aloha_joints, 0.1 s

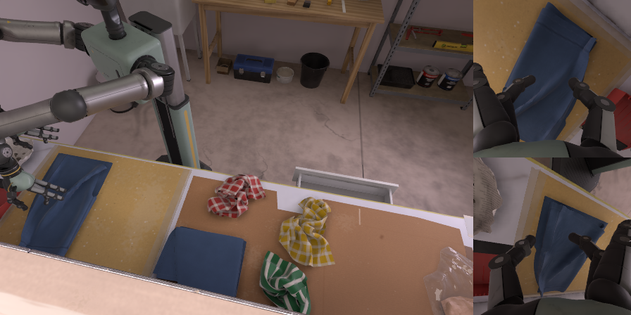R joints 113 31 -117 98 -69 32 13, 510 -142 996, -20 15 -97, -78 57 25, 54, tips 0 -37 145, 23 101 131, 0 35 146, -23 101 131. L joints 110 5 -123 65 -79 15 -68, 668 142 1007, 15 27 -95, 83 -56 -3, 54, tips 0 37 145, 23 -103 129, 0 -35 146, -23 -103 129. Torso joints 742. Base. Camera 612 1047 1979, -48 -38 -79, -63 78 1
[1.928, 0.087, -2.142, 1.142, -1.383, 0.268, -1.181, 0.43, 0.000, 0.037, 0.145, 0.023, -0.103, 0.129, 0.000, -0.035, 0.146, -0.023, -0.103, 0.129, 1.981, 0.540, -2.048, 1.707, -1.202, 0.552, 0.222, 0.43, 0.000, -0.037, 0.145, 0.023, 0.101, 0.131, 0.000, 0.035, 0.146, -0.023, 0.101, 0.131, 0.742, 0.000, 0.000, 0.000]

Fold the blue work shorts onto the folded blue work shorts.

[1.982, 0.134, -2.152, 1.255, -1.354, 0.339, -1.013, 0.43, 0.000, 0.037, 0.145, 0.023, -0.103, 0.129, 0.000, -0.036, 0.147, -0.023, -0.103, 0.129, 2.015, 0.496, -2.065, 1.695, -1.209, 0.549, 0.118, 0.44, 0.000, -0.037, 0.145, 0.023, 0.103, 0.129, 0.000, 0.035, 0.147, -0.023, 0.103, 0.129, 0.742, 0.000, 0.000, 0.000]
